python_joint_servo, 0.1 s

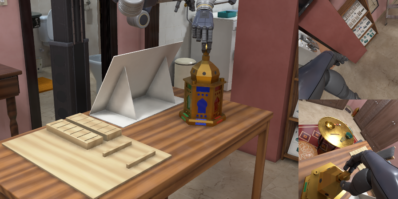R joints -9 60 -51 48 7 -109 109, 589 -69 283, 0 -1 -100, 32 -95 1, 27, tips 16 26 125, 24 67 126, 6 68 125, -10 43 56, -22 42 51. L joints 79 20 -11 119 9 -102 -3, 244 549 354, 0 0 -100, -50 -86 0, 96, tips 15 12 123, 21 -106 124, 4 -106 125, -13 -107 122, -28 -104 102. Torso joints 793. Base. Camera 1036 -1377 553, -44 84 -33, 88 47 1
right.servo_j([-0.160, 1.048, -0.883, 0.842, 0.121, -1.903, 1.896])
right.gripper.move(0.027)
right.move_thumb(0.016, 0.026, 0.125)
right.move_index(0.024, 0.067, 0.126)
right.move_middle(0.006, 0.068, 0.125)
right.move_ring(-0.010, 0.043, 0.056)
right.move_little(-0.022, 0.042, 0.051)
left.servo_j([1.387, 0.346, -0.191, 2.084, 0.153, -1.778, -0.060])
left.gripper.move(0.096)
left.move_thumb(0.015, 0.012, 0.123)
left.move_index(0.021, -0.106, 0.124)
left.move_middle(0.004, -0.106, 0.125)
left.move_ring(-0.013, -0.107, 0.122)
left.move_little(-0.028, -0.104, 0.102)
torso.move(0.793)
base.move(0.000, 0.000, 0.000)

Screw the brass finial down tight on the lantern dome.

right.servo_j([0.036, 0.958, -1.026, 1.151, 0.133, -1.745, 1.547])
right.gripper.move(0.028)
right.move_thumb(0.016, 0.025, 0.125)
right.move_index(0.024, 0.069, 0.126)
right.move_ring(-0.010, 0.041, 0.058)
right.move_little(-0.021, 0.040, 0.054)
left.servo_j([1.386, 0.351, -0.191, 2.084, 0.154, -1.783, -0.058])
torso.move(0.791)
